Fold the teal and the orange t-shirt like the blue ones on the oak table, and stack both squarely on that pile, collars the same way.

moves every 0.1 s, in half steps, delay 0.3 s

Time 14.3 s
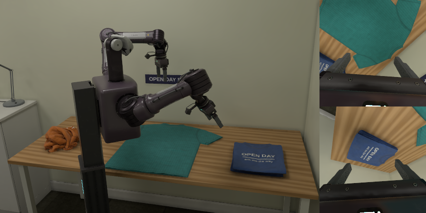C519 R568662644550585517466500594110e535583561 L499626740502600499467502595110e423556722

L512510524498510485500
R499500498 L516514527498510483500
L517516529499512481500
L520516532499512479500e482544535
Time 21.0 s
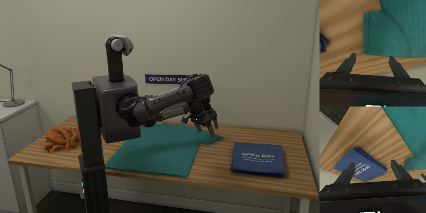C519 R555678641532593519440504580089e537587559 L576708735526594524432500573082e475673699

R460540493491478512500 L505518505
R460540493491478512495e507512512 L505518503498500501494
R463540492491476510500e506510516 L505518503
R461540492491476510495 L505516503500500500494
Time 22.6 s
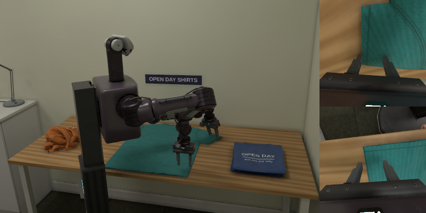C519 R524722634500600501404500528051e543608577 L580726739522595521432500573050e482667698

R498514499
L498498499
hold
hold
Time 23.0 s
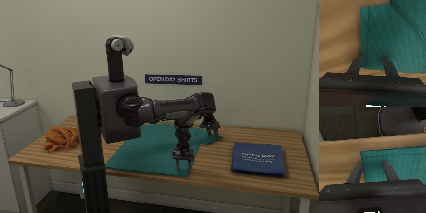C519 R524728634500600500404500527051e543612578 L580728738522595521432500573050e482667698

hold
hold
R500498500
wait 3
R498500499 L496498499
R496500501 L494498500
R492500500 L493498502
R490500499 L493500502
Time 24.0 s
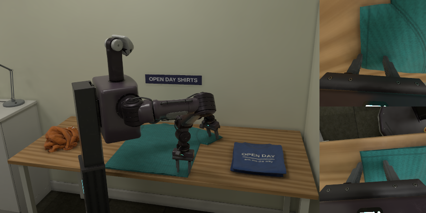C519 R524728634500600501404500527051e543613579 L580728739523595521432500573050e482667698

R492502500 L495500503
R494504500 L496502501
R496506499 L496504499
R499506498 L496504499
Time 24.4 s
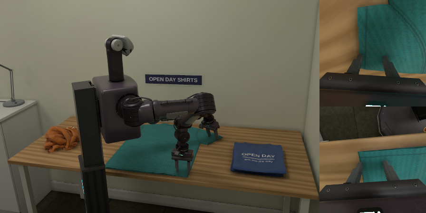C519 R522729634500600501404500527051e543614579 L579729739523595521432500573050e481668698

R499506498 L498502499
R498504499500500500497 L498502499
R498502499500500500496
R498502499500500500509
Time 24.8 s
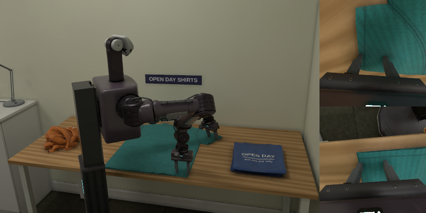C519 R522730634500600501404500527051e543614580 L579730740523595521432500573050e481668698

hold
hold
hold
hold
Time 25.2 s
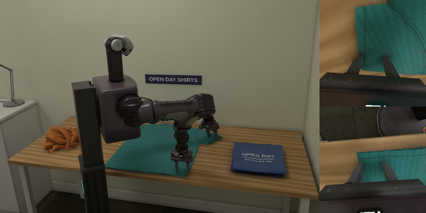C519 R522730634500600501404500527047e543615580 L579730740523595521432500573050e481667698

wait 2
R501504498 L497504497
R501506498
L496506499
R501508498 L496508499
L496508499500500500500
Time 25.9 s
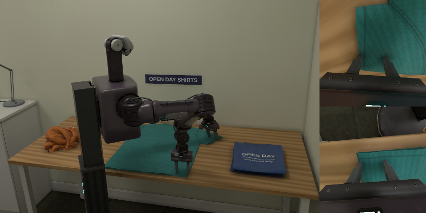C519 R522730634500600501404499527050e543615580 L579730740523595521432500573050e481667698

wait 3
R496506499500500500492 L496506501500500500490
R494504500500500500490 L493504502500500500490
R492504500499500498490 L491502504499500502490
R492504500499500498490 L490504506
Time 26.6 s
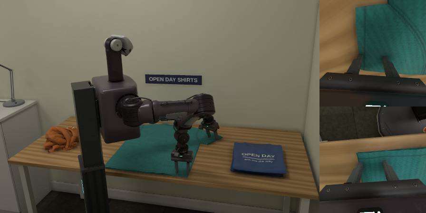C519 R522730634500600501404499527050e543615580 L579730740523595521432500573050e481667698

R492504500500500500490 L491504504500500500490
R494504500500502500490 L491502504500500500490
R494504500 L493504502500500500492
R494504498500500500494 L493504504500500500490
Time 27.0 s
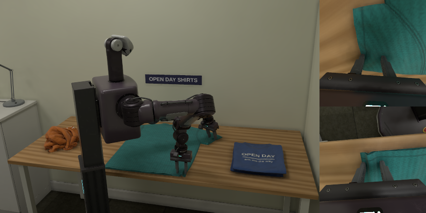C519 R521730635500600500404500526034e543615580 L579730740523595521432500573040e481668699

R492504500 L491504504500500500494
R492504500500500500493 L491504504499500502490
R490504499 L491504502
R492504500498500499496 L493504502500500500497
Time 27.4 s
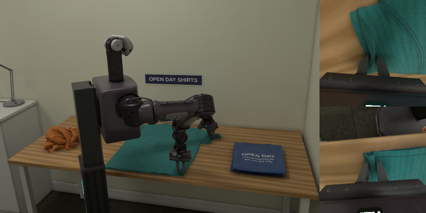C519 R520730635500600501404499527018e543615581 L578730741523595521432501573021e480669699

R492504500 L491504504
R492504500500500500500 L491504504500500500495
R490504499 L491504504
R490504499 L491504504
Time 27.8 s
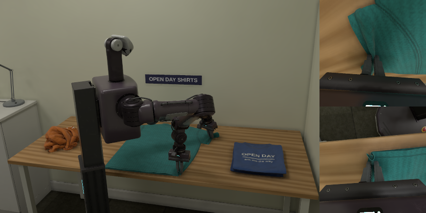C519 R518730635500600500404500527007e543616582 L577730742523595521432501573006e479669699

L493504502499500502500
hold
hold
hold
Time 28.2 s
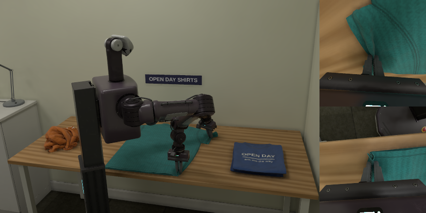C519 R517730636500600501404500527006e543616582 L576730743524595521432501573004e478670699

R494500498 L494496500500498500500
R494498498 L491486502500494500500
R494496498 L489476501500492500500
R494492498500500500495 L487470501500492500500
R494490498 L485468502500492500500
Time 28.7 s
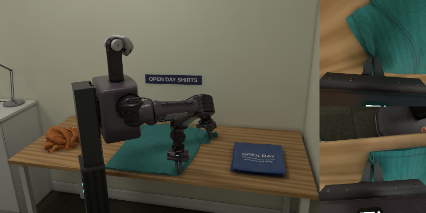C519 R517730636500600501404500527006e543616582 L575729743523595521432501573004e478670699

R494490498 L485466502500490500500
R494490500 L481466503500490500500
R494488500 L478464504500488500500
R492488500 L474462505500488500500
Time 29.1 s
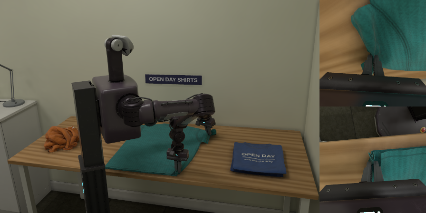C519 R516729636500600500404500527004e543615582 L573724744522595522427501569004e476672700

R492488500 L469460506499488502500
R489488501 L464462509499486502500
R487488503 L462462509502486501500
R485488502 L458464509502486501500
